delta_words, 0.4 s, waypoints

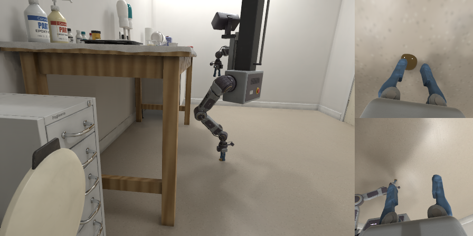R 365 153 1972, 0 100 0, 65 0 76, 72. L 372 740 1498, 7 100 1, 13 0 -99, 29. Base. Camera 765, 1 28 96, 100 -3 0

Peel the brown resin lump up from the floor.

R right 0 L right 1 up 6 near 9 tipaway 0 B500500500
